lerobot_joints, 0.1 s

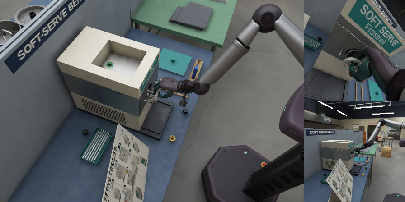R joints 2 74 36 90 22 -43 -47, 649 248 259, 33 8 -94, 92 22 34, 22, tips 14 24 123, 24 64 124, 6 58 122, -10 43 56, -22 42 51. Torso joints 899. Base. Camera 296 805 1188, 32 -45 -83, -77 -63 4
{"j1.pos": 1.7, "j2.pos": 74.0, "j3.pos": 35.5, "j4.pos": 90.4, "j5.pos": 22.2, "j6.pos": -43.0, "j7.pos": -47.5, "grip.pos": 23, "thumb_x.pos": 14.1, "thumb_y.pos": 24.2, "thumb_z.pos": 123.3, "index_x.pos": 24.1, "index_y.pos": 63.9, "index_z.pos": 124.3, "middle_x.pos": 5.7, "middle_y.pos": 58.4, "middle_z.pos": 122.4, "ring_x.pos": -9.7, "ring_y.pos": 43.1, "ring_z.pos": 55.7, "little_x.pos": -22.0, "little_y.pos": 41.8, "little_z.pos": 50.6, "t1.pos": 898.9, "forward.pos": 0.0, "left.pos": 0.0, "turn_left.pos": 0.0}

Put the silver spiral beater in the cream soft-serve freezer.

{"j1.pos": 1.8, "j2.pos": 74.2, "j3.pos": 35.6, "j4.pos": 90.5, "j5.pos": 21.8, "j6.pos": -43.3, "j7.pos": -47.2, "grip.pos": 32, "thumb_x.pos": 14.7, "thumb_y.pos": 18.4, "thumb_z.pos": 122.8, "index_x.pos": 24.1, "index_y.pos": 71.5, "index_z.pos": 124.3, "middle_x.pos": 5.7, "middle_y.pos": 67.0, "middle_z.pos": 122.9, "ring_x.pos": -9.8, "ring_y.pos": 42.7, "ring_z.pos": 56.7, "little_x.pos": -21.7, "little_y.pos": 41.9, "little_z.pos": 50.5, "t1.pos": 898.9, "forward.pos": 0.0, "left.pos": 0.0, "turn_left.pos": 0.0}
